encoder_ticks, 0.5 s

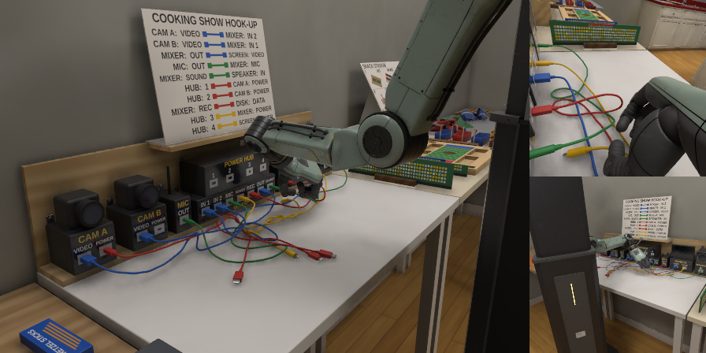R joints 67 17 73 -44 -92 129, 134 -550 42, -7 -42 -91, -99 15 0, 5, tips 22 39 129, 24 74 131, 8 53 89, -14 48 79. Torso joints 760. Base. Camera 624 500 426, -33 -90 -27, -94 35 -1
2810,2240,2884,1550,1000,3519,5,22,39,129,24,74,131,8,53,89,-14,48,79,760,0,0,2048

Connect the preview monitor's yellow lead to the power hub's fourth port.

2812,2249,2848,1554,1032,3530,3,22,39,130,24,73,131,8,53,90,-14,48,79,760,0,0,2048
